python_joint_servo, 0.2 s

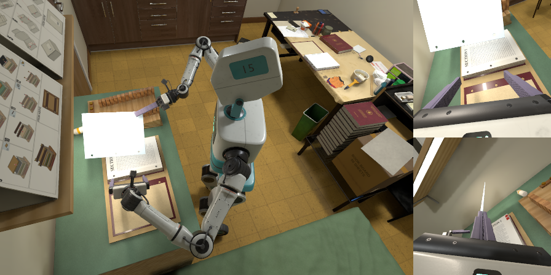R joints 117 51 -123 134 2 -42 -20, 529 -57 267, 81 55 -22, 17 -58 -80, 1. L joints 45 63 -38 101 -80 67 -51, 521 235 123, 32 -63 -71, -94 -31 -15, 128. Torso joints 375. Base. Camera 243 692 1151, -6 -59 -80, -99 -5 12
right.servo_j([2.040, 0.887, -2.146, 2.343, 0.030, -0.741, -0.345])
right.gripper.move(0.001)
left.servo_j([0.793, 1.099, -0.664, 1.755, -1.395, 1.176, -0.887])
left.gripper.move(0.128)
torso.move(0.375)
base.move(0.000, 0.000, 0.000)

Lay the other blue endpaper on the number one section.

right.servo_j([1.765, 0.961, -2.064, 2.287, -0.268, -0.560, -0.202])
left.servo_j([0.788, 1.099, -0.665, 1.755, -1.397, 1.172, -0.890])
torso.move(0.377)
